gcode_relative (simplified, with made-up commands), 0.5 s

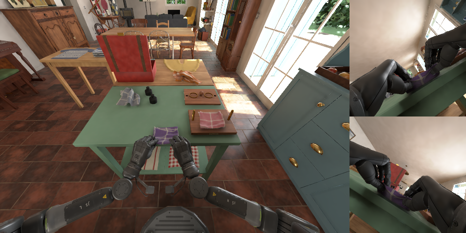R 437 13 36, 82 36 -45, 43 14 89, 0, tips 14 36 125, 20 51 126, 3 51 126, -13 47 122, -27 49 109. L 436 96 36, 82 -36 -45, -43 13 -89, 0, tips 16 -37 125, 23 -52 126, 4 -53 126, -13 -47 122, -27 -49 109. Base. Head 0 40. Camera 121 1 528, 70 0 -71, 0 -100 0

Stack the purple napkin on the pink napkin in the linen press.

T1 G91 G1 X1.6 Y0.0 Z2.4 A0.1 B1.0 C0.0 S0.0
T2 G91 G1 X2.0 Y-0.2 Z3.3 A-0.1 B0.9 C0.0 S0.0
